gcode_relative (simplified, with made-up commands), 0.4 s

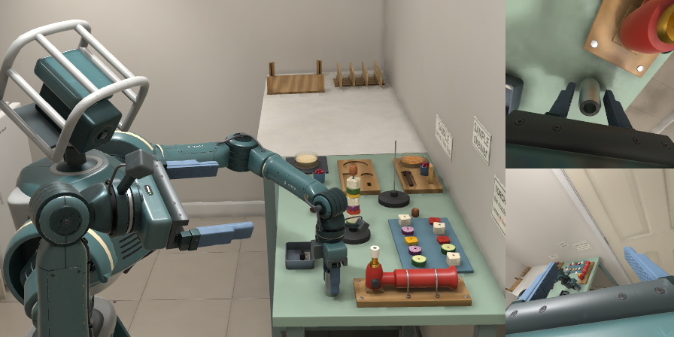R 361 -385 1406, 85 49 -17, 42 -84 -34, 110. L 528 188 912, 0 0 -100, 21 -98 0, 48. Base. Camera 455 -1131 1754, -7 92 -38, 100 5 -6

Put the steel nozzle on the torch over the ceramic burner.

T2 G91 G1 X0.2 Y0.2 Z-13.2 A0.0 B0.0 C0.0 S8.3
